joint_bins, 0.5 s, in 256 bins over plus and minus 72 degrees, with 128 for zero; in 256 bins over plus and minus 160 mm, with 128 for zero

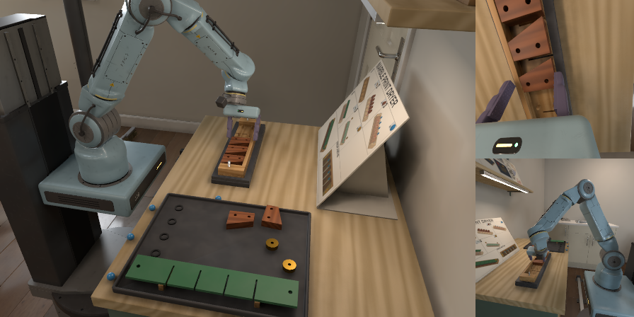R joints 5 26 37 117 -66 79 -55, 455 79 60, 0 -48 -88, -100 0 0, 69. Torso joints 354. Base. Camera 655 -872 575, -16 84 -53, 98 20 2

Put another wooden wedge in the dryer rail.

130 128 131 129 127 129 129 244 128 128 128 128
